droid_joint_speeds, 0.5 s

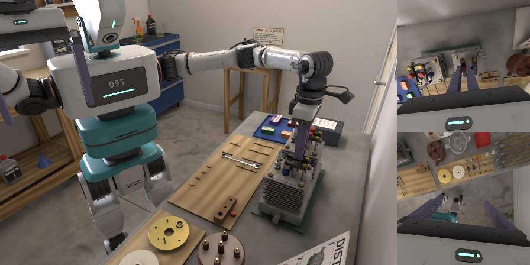R joints 151 28 -121 75 -41 107 -140, 420 -200 461, 0 0 -100, 0 -100 0, 128. L joints 103 41 -97 57 -83 97 -141, 584 368 208, 1 0 -100, 40 -91 0, 15. Torso joints 390. Base. Camera 953 -205 652, -73 46 -50, 55 83 -5

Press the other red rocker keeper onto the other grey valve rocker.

[0.00, 0.00, 0.00, 0.00, 0.00, 0.00, 0.00, 0.00, 0.02, -0.01, 0.00, -0.01, 0.00, 0.02, 0.00, 0.77, 0.000, 0.000, 0.000, 0.000]
